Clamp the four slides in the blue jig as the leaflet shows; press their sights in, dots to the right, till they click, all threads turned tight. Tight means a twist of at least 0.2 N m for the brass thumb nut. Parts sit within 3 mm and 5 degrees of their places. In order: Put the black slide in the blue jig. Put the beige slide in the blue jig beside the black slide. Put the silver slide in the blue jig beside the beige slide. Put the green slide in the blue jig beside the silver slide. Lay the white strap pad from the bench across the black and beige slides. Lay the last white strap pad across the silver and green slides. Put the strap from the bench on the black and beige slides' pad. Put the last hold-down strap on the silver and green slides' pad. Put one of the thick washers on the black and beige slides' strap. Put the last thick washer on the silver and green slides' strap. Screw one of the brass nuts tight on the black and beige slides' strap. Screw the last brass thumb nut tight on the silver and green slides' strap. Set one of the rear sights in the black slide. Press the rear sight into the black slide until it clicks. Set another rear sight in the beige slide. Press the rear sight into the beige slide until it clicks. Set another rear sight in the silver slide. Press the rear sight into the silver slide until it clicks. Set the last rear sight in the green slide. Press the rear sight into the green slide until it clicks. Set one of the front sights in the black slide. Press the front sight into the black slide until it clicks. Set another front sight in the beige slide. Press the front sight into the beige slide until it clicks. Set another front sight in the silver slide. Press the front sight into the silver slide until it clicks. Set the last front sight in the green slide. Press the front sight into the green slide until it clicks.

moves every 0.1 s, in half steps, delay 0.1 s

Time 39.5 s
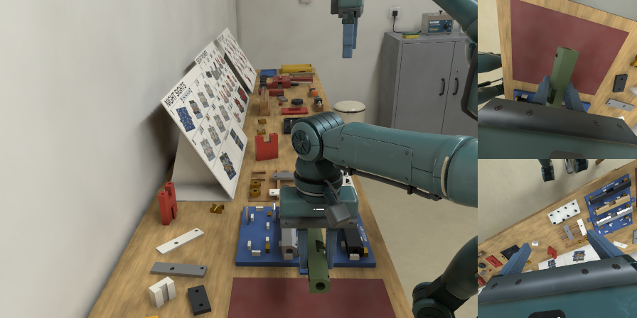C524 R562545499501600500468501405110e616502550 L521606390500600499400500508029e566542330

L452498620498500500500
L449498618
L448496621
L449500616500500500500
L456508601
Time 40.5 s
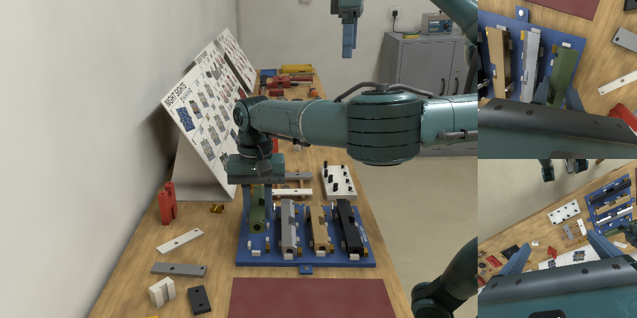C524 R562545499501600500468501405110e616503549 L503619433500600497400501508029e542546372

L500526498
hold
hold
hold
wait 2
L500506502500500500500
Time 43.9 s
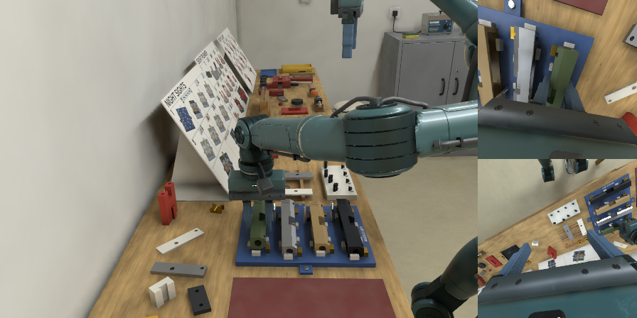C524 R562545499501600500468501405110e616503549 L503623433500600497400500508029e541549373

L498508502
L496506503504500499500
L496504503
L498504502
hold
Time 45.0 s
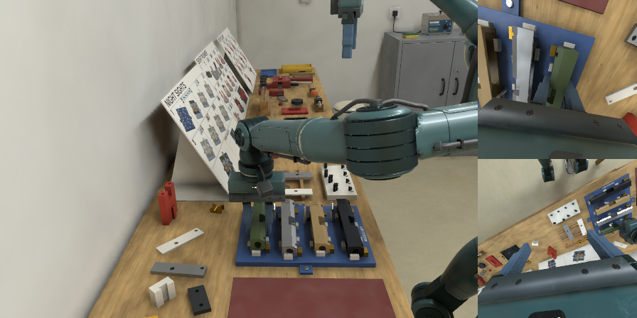C524 R562545499501600500468501405110e616503549 L503622433500600497400500508029e541549373

L502486498
hold
hold
hold
L500506500
L500512500
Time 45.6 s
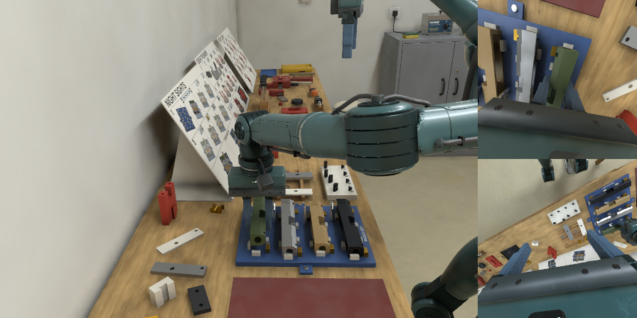C524 R562545499501600500468501405110e616503549 L503621433500600497400500508029e541548372

L501512504
L499504506
L501502504502500500500
L501504504506500499500
L499506504e500496500
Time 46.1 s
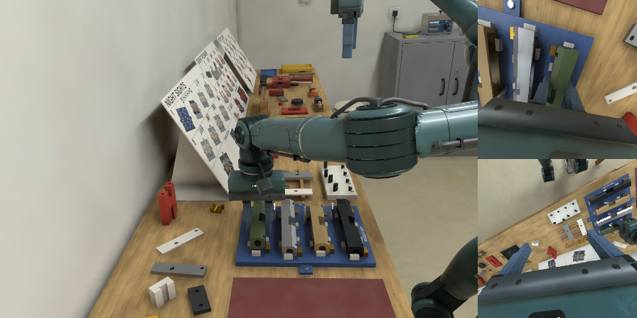C524 R562545499501600500468501405110e616503549 L503624433500600498400500508029e541549373

L497506505e500500502
L497506505e502502500
L497508505e500504502
hold
hold
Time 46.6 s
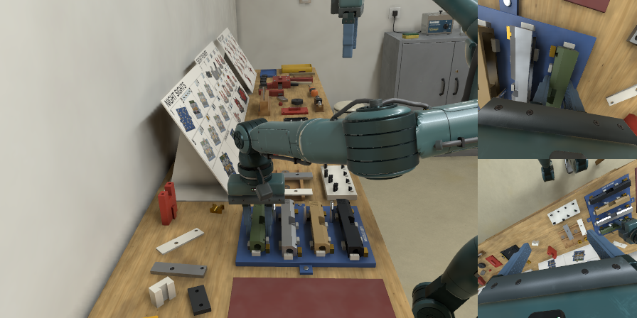C524 R562545499501600501468501405110e616502550 L503625433501600499400501508029e541550373

hold
L498492502
L500482500498498502500
L500474500496498503500
L500474498498500500500
hold
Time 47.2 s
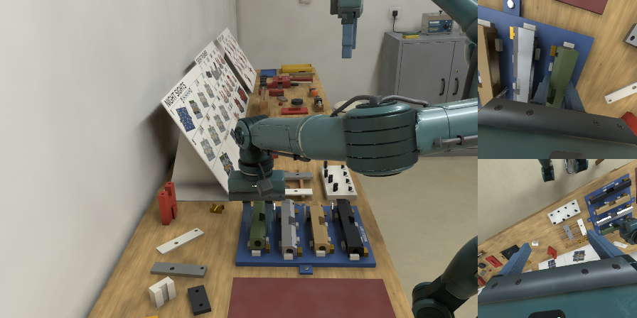C524 R562545499501600500468501405110e616502550 L503621433500600497400500508029e541547373

L502496498
hold
hold
hold
hold
L500506498
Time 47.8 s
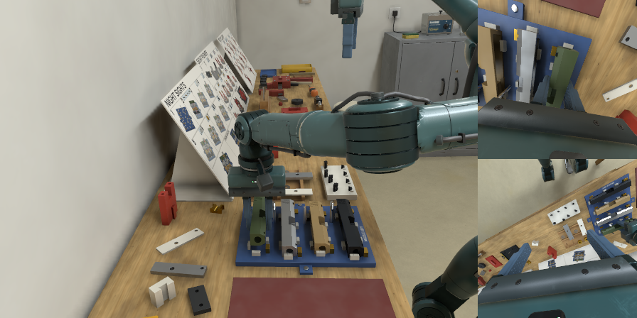C524 R562545499501600500468501405110e616502550 L503621433500600497400500508029e541547373

L500512498
L500512502
L501506506
L501502504502500500500
L500504502504498501500
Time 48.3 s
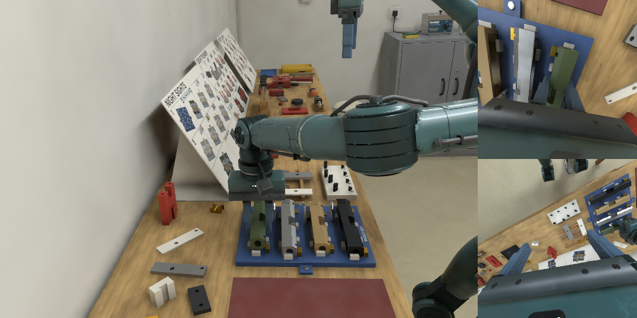C524 R562545499501600500468501405110e616502550 L503623433500600497400500508029e541549373

L498506502
L498506502504500499500
L496504503
L498504502
hold
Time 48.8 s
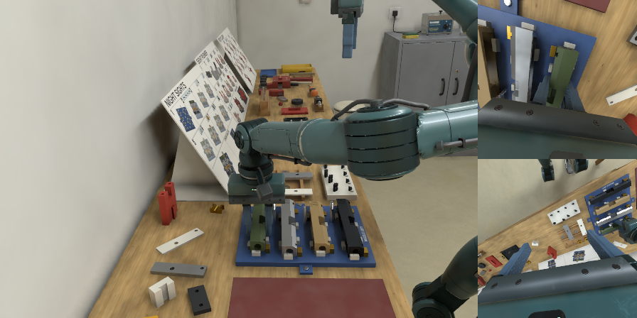C524 R562545499501600500468501405110e616502550 L503625433501600499400501508029e542550372

L498502502
hold
hold
L500492500498498500500
L500482498496498501500
L502476498496500501500
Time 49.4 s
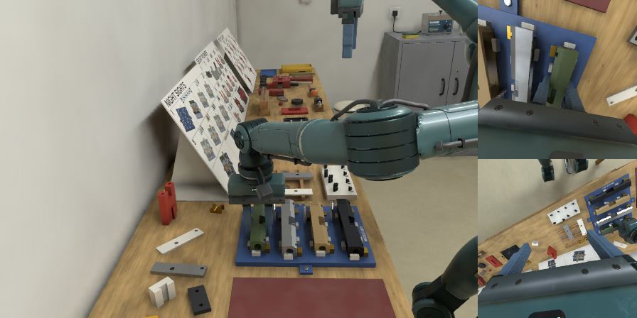C524 R562545499501600500468501405110e616502550 L503624433501600498400501508029e541549373

L501476496496500503500
L501484496
hold
hold
hold
L500504502502500498500
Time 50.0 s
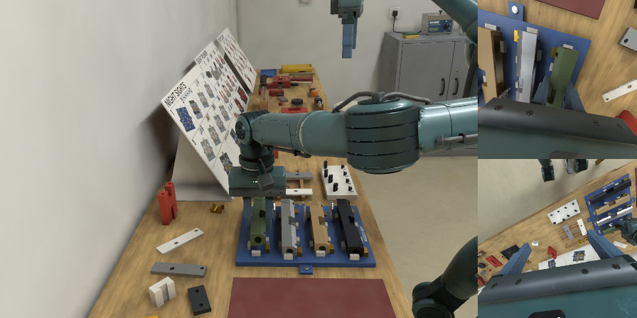C524 R562545499501600500468501405110e616502550 L503621433500600496400500508029e542547372

L499508504
L499510504
L500508502
L500504502
L501502504
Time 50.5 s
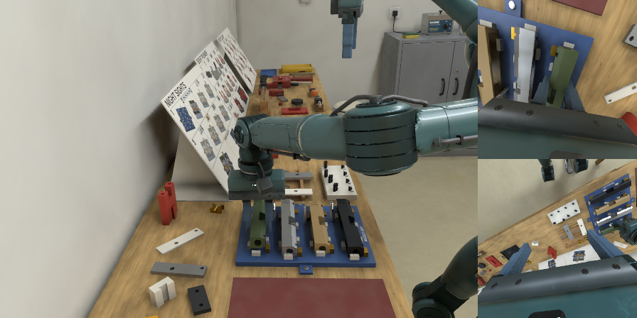C524 R562545499501600500468501405110e616502550 L503623433500600496400501508029e541549373

L501502504502500500500
L501504504504500499500
L499506504504500499500
L497506505504500499500
L497506505
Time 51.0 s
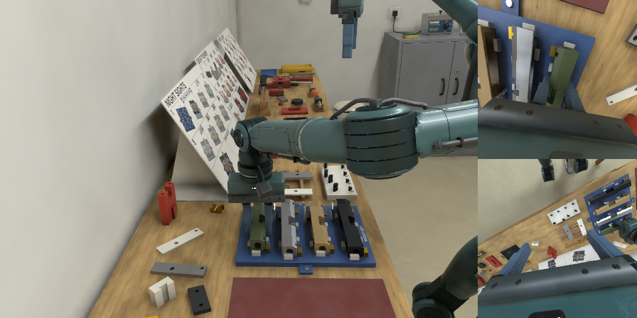C524 R562545499501600500468501405110e616502550 L503625433501600498400501508029e541550373

L499506504
hold
hold
hold
L499504504500498502510
L499504504500498502509
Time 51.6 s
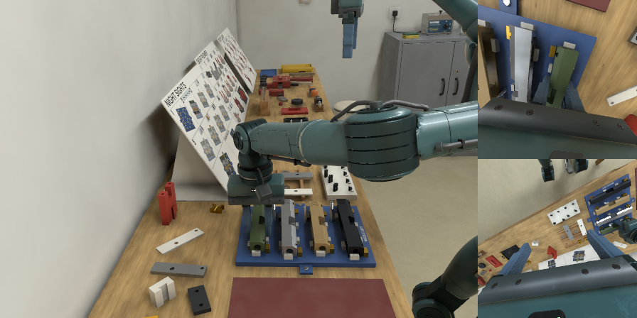C524 R562545499501600500468501405110e616502550 L503625433501600500400501508030e542550372

hold
L500502500498500498500
L500500498
hold
hold
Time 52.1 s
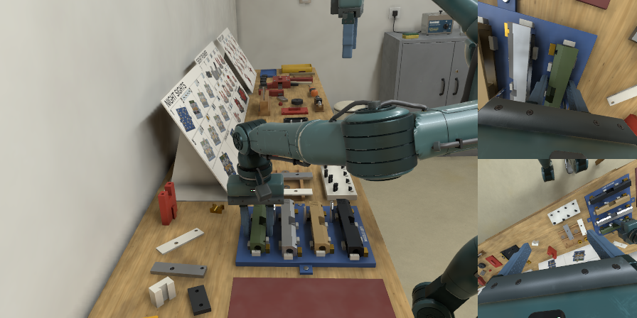C524 R562545499501600500468501405110e616502550 L502626434501600499400501508038e541550373

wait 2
L500476500
L500448500
L500420500500502502500
L502404498500510500500
L507400491500534500500
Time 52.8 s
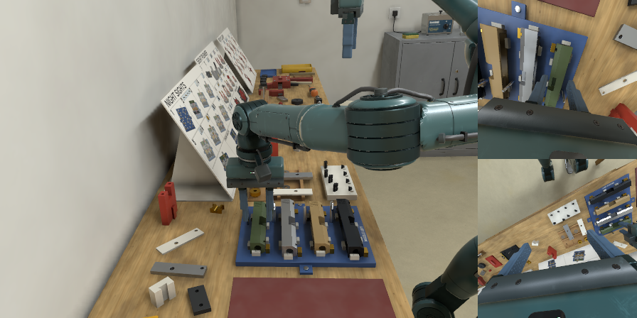C524 R562545499501600500468501405110e616502550 L502610434500600499401501511038e542543371

L513414482500560498500
L516446473500584498500
L517476469500600498500e512484465
L519494468500606498500
L521498468500608498500
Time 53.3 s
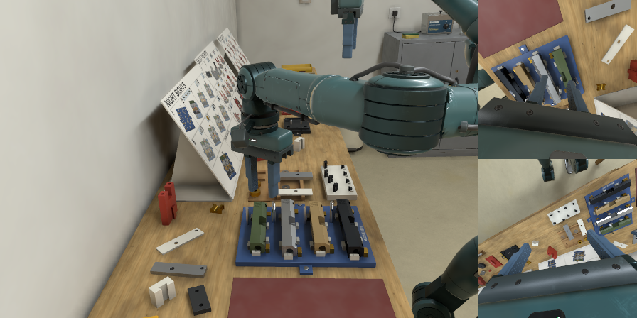C524 R562545499501600500468501405110e616502550 L507597427501600499436501577038e545537363

L521500466502608500500
L521502466502608500500
L519502468500610498500
L519500468500610498500
L519500468500608500500e518498464
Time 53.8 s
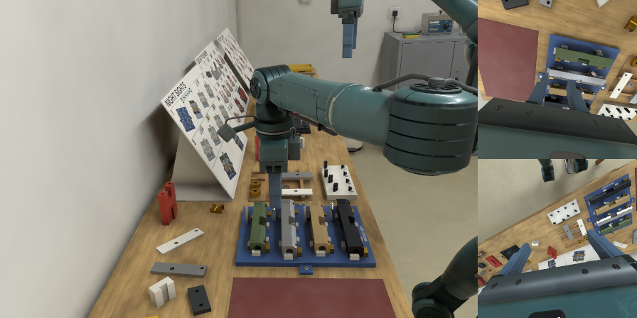C524 R562545499501600500468501405110e616502550 L512597417501600500540500591038e549539353

L521500466500608500500
L521500466500608500500
L521502468500608498500
L519500468500608498500
L519500468500608500500
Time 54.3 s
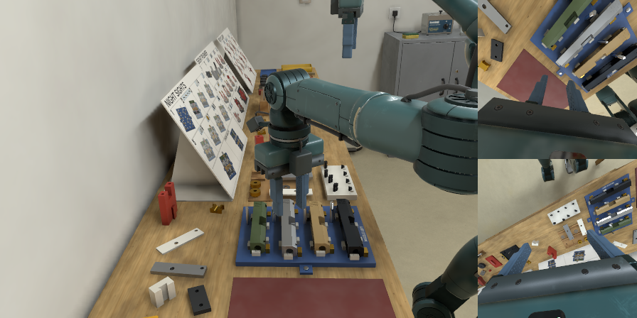C524 R562545499501600500468501405110e616502550 L517597409500600500597500525038e554540344

L519500468500608500500e522500472
L519500466500608498500e524496472
L519500468500608498500
L521500468500610500500
L521500468500608500500
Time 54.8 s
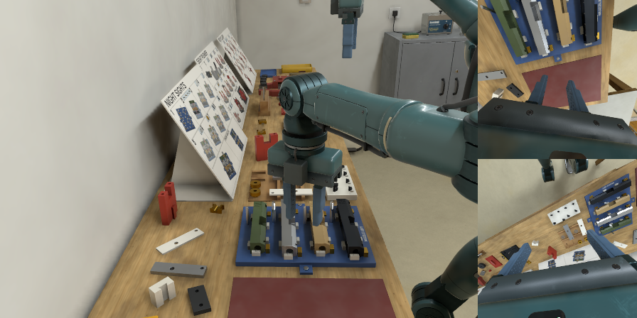C524 R562545499501600500468501405110e616503549 L522597401500600500573500432038e561541336

L519500466500606500500
L517500469500602500500
L518500473498592498500e523500478
L515500479498572498500e518494485
L508500486500552500500
